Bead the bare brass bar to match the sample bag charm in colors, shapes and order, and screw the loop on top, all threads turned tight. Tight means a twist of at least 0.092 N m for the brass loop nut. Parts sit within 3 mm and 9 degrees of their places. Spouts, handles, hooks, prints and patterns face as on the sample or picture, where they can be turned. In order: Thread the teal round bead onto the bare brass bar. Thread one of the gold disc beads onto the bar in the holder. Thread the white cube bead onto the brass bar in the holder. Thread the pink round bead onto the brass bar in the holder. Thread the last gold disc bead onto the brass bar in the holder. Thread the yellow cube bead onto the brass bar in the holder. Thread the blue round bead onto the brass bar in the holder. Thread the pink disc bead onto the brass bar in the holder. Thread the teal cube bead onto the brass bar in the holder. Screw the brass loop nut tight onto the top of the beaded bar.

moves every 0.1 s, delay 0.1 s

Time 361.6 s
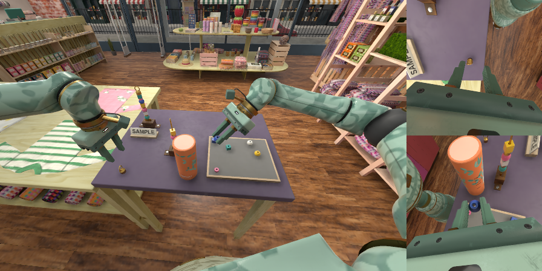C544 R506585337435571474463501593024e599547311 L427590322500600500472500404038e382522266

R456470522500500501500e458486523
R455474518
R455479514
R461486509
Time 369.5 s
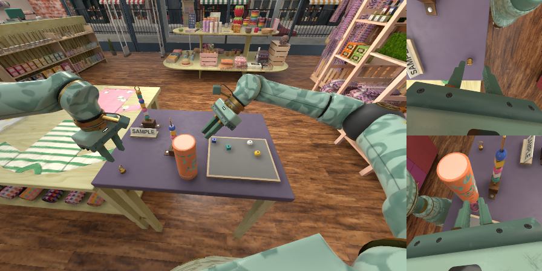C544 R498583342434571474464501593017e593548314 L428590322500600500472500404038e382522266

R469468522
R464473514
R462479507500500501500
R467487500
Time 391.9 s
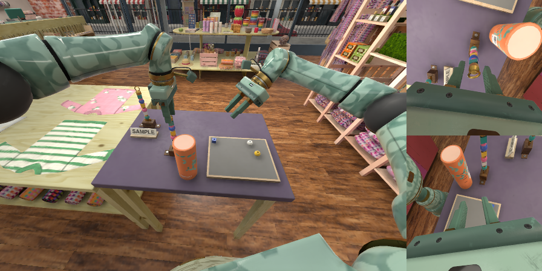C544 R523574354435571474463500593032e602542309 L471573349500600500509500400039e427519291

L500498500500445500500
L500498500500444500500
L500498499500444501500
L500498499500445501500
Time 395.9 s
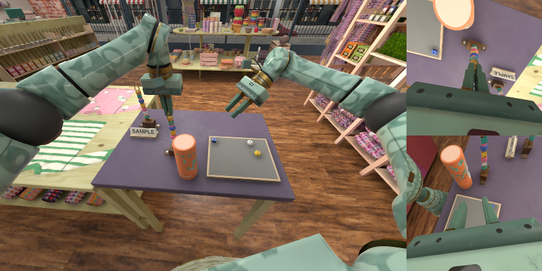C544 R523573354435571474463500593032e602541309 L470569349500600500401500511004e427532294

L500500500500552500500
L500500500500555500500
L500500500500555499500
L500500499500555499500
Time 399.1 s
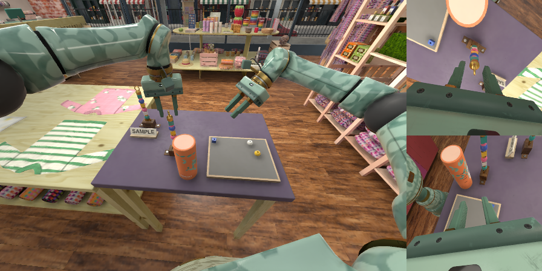C544 R523574354435571474463500593032e602542310 L470570349500600500402500481038e428516291

L500499500500483500500
L500499500500462500500
L500500499500449500500
L500500499500445500500
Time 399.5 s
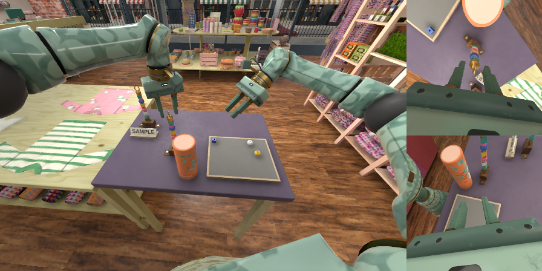C544 R523574354435571474463500593032e602542309 L470570350500600500420500440038e428517291

L500500499500445500500
L500499499500444500500
L500499499500445500500
L500500500500445500500e498506501
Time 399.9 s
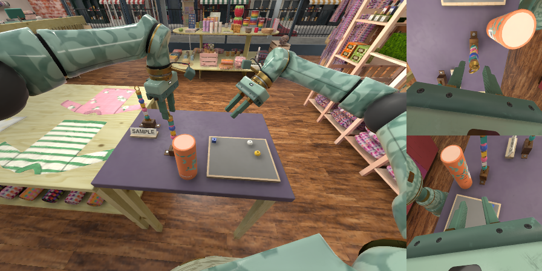C544 R523574354435571474463500593032e602542309 L470569349500600500488500401038e427517291

L500500500500444501500
L499500499500444501500
L500499499500445500500
L500500499500445500500
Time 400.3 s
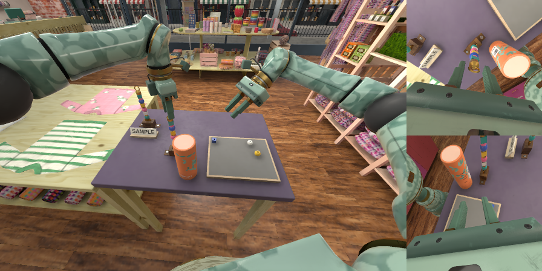C544 R523574354435571474463500593032e602542309 L470570349500600500564500423038e427519291

L500500499500445500500
L500500500500445501500
L500499500500445501500e500507501
Re501498499 L500499499500444500500
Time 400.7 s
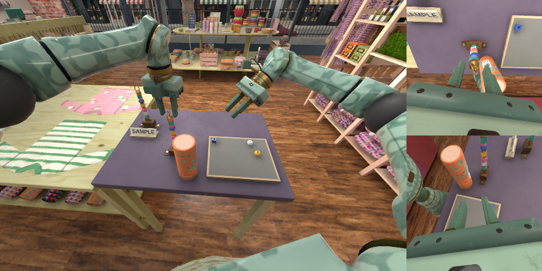C544 R523573354435571474463500593032e602541309 L470569349500600500600500493038e427521292

L500500499500444500500
L500499499500445500500
L500500499500445501500
L500500500500445501500
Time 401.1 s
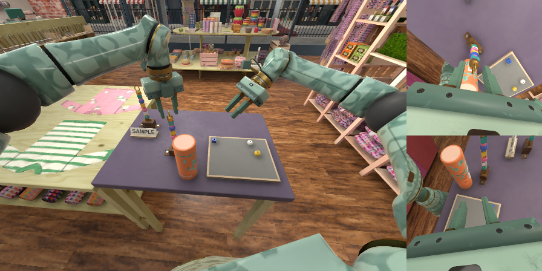C544 R523574354435571474463500593032e602541310 L470570349500600500574500567038e426523292

Re500500500 L500500500500444500500e500509502
L500499499500444500500
L500499499500445500500
L500500499500445501500
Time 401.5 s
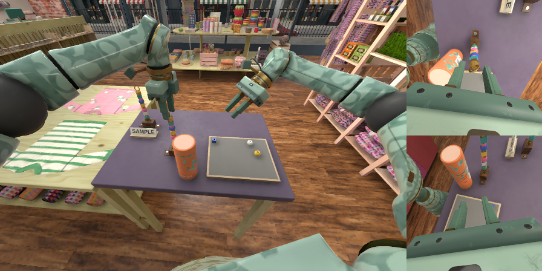C544 R523574354435571474463500593032e602541309 L470570350500600500503500600038e426526293

L500500499500445501500
L500500499500445500500
L500500499500445500500
L500499500500445500500
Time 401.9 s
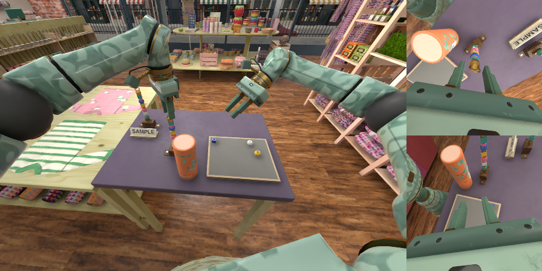C544 R523574354435571474463500593032e602541309 L470570349500600500430500571038e426529293

L500499499500445500500e502510502
L500500499500445500500
L500500499500460500500
hold
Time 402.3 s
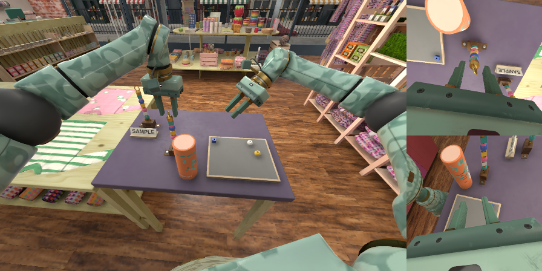C544 R523574354435571474463500593032e602541309 L470570349500600500400500506038e427533293

L500499500500496500500
hold
hold
L500500499500498501495
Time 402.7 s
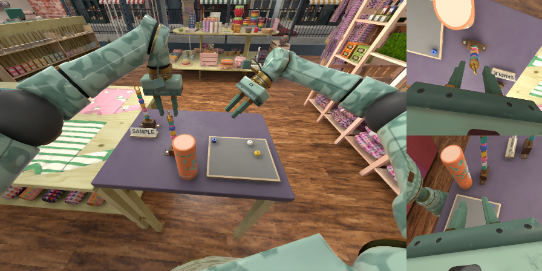C544 R523574354435571474463500593032e602541309 L470570350500600500400500502038e427533294

L501499499500496501462
L501499499500496500500
hold
hold
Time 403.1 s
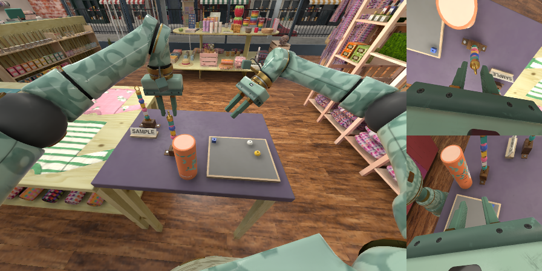C544 R523574354435571474463500593032e602541309 L470570349500600500400500498004e428534294

hold
hold
L500500499500504500500
L500500499500523500500e500501500
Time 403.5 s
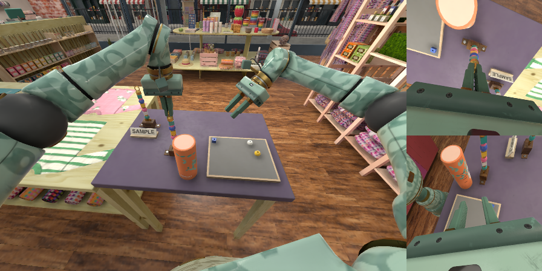C544 R523574354435571474463500593032e602541309 L470570349500600500400500500004e428534294

L500500500500543500500
L500500500500553500500e498490499
L500500500500555499500
L500500499500555499500
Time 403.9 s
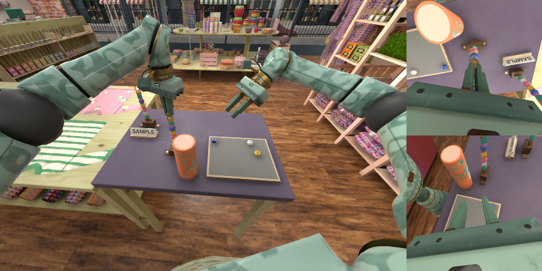C544 R523574354435571474463500593032e602541310 L470570350500600500423500564004e427531294

L500500499500555499500
L501500500500555500500
L501500500500555500500
L501500499500555499500
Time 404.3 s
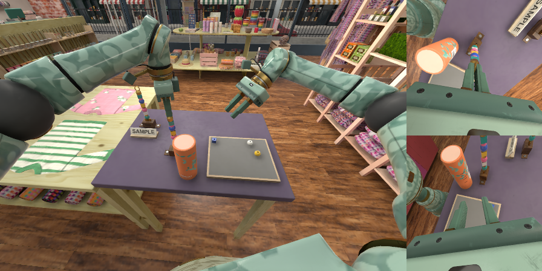C544 R523574354435571474463500593032e602541310 L470570350499600500493500600004e427527293

L500500499500556499500
L500500499500556499500
L500500500499555499500
L501500500499555499500
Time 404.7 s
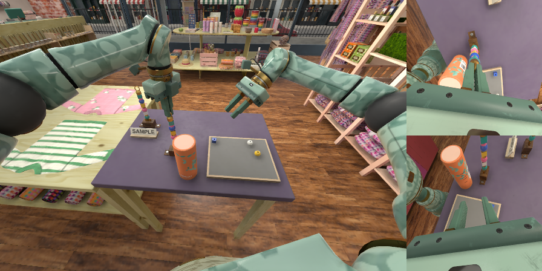C544 R523574354435571474463500593032e602541310 L470570350499600501567500574004e426524292

L501500499499555499500
L501500498500555499500
L500500498499555499500
L500500499499556499500
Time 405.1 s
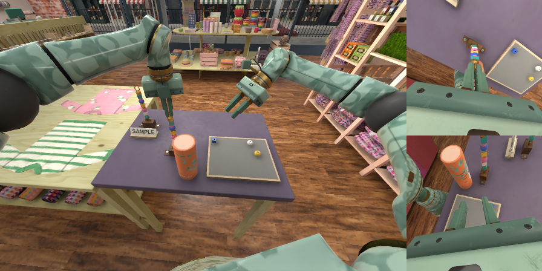C544 R523574354435571474463500593032e602541310 L470570350500600501600500503004e426522292

L500500499499556500500
L500500499499555500500
L500500499500555500500
L500500499500555500500e501500501
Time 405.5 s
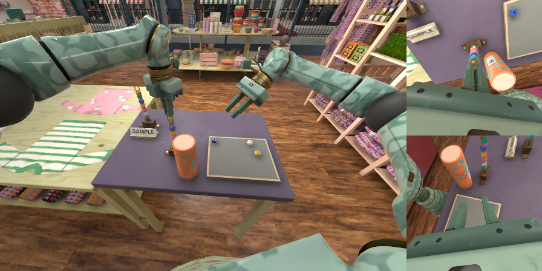C544 R523574354435571474463500593032e602541309 L470570349500600500571501430004e427519291

L500500500500556500500
L500500500500556500500
L500500500500555500500
L500500499500555500500
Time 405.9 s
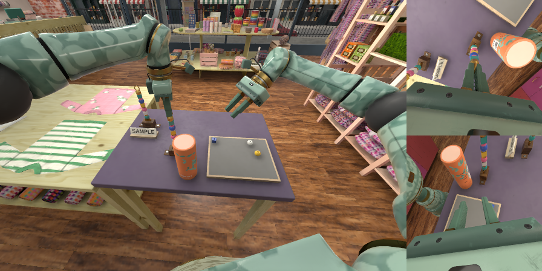C544 R523573354435571474463500593032e602541309 L470569349500600500498500400004e427518291

L500500500500556500500
L500500500500556500500
L500500500500555500500
L500500499500555500500
